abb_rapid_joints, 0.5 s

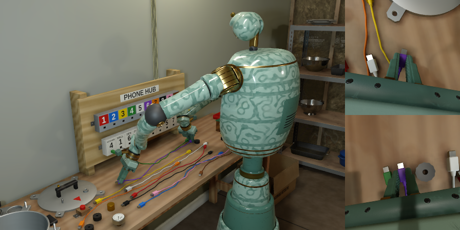R joints 65 -7 -123 32 -131 85 -67, 501 -143 16, 7 -49 -87, -99 -15 0, 14. L joints 58 55 -101 77 57 -66 134, 446 494 31, 22 45 -87, 89 -45 0, 14. Torso joints 449. Base. Camera -653 1362 818, 62 -72 -32, -76 -65 -2
T_ROB_R: MoveAbsJ [65.0,-6.8,-122.5,32.0,-130.8,85.0,-67.2], vmax, fine, tool0;
T_ROB_R: g_MoveTo 14.4;
T_ROB_L: MoveAbsJ [58.3,54.6,-100.9,76.8,56.8,-65.6,134.4], vmax, fine, tool0;
T_ROB_L: g_MoveTo 14.5;
Set_torso [449.4];
Set_base [0.0,0.0,0.0];

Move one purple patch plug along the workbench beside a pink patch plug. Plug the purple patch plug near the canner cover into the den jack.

T_ROB_R: MoveAbsJ [79.4,6.9,-124.3,70.3,-133.6,94.2,-51.3], vmax, fine, tool0;
T_ROB_R: g_MoveTo 0.0;
T_ROB_L: MoveAbsJ [66.9,69.4,-102.2,108.2,52.7,-73.0,124.1], vmax, fine, tool0;
T_ROB_L: g_MoveTo 0.1;
Set_base [0.1,0.0,0.0];
